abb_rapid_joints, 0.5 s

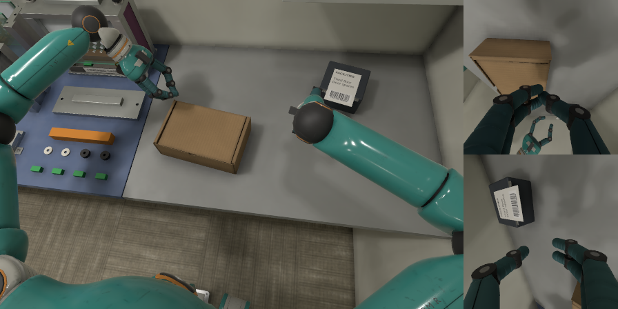R joints 110 75 -74 114 -120 71 80, 628 -207 897, 63 0 -77, -77 15 -62, 36, tips 0 -27 145, 12 26 147, -12 26 147. L joints 106 65 -61 74 -60 81 29, 609 153 920, -4 -57 -82, 100 -7 1, 0, tips 0 4 144, 12 -5 146, -12 -4 146. Torso joints 355. Base. Camera 208 -162 1505, 39 17 -90, 24 -97 -8
T_ROB_R: MoveAbsJ [109.9,75.4,-74.0,113.9,-120.3,70.7,80.0], vmax, fine, tool0;
T_ROB_R: g_MoveTo 35.9;
T_ROB_R: Set_thumb [0.0,-27.1,145.3];
T_ROB_R: Set_index [11.5,26.0,146.8];
T_ROB_R: Set_middle [-11.5,25.9,146.6];
T_ROB_L: MoveAbsJ [105.8,65.1,-60.6,74.2,-60.3,81.1,28.8], vmax, fine, tool0;
T_ROB_L: g_MoveTo 0.0;
T_ROB_L: Set_thumb [0.0,4.2,144.3];
T_ROB_L: Set_index [11.5,-4.5,146.1];
T_ROB_L: Set_middle [-11.5,-4.0,146.1];
Set_torso [354.7];
Set_base [0.0,0.0,0.0];

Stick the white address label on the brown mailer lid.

T_ROB_R: MoveAbsJ [106.0,78.7,-77.8,112.2,-138.5,67.0,83.0], vmax, fine, tool0;
T_ROB_R: g_MoveTo 36.2;
T_ROB_R: Set_thumb [0.0,-27.0,145.8];
T_ROB_R: Set_index [11.5,26.3,146.8];
T_ROB_R: Set_middle [-11.5,26.0,147.0];
T_ROB_L: MoveAbsJ [105.9,65.2,-60.6,74.2,-60.4,81.2,28.9], vmax, fine, tool0;
T_ROB_L: Set_thumb [0.0,3.3,143.7];
T_ROB_L: Set_index [11.5,-4.4,146.1];
T_ROB_L: Set_middle [-11.5,-3.4,145.7];
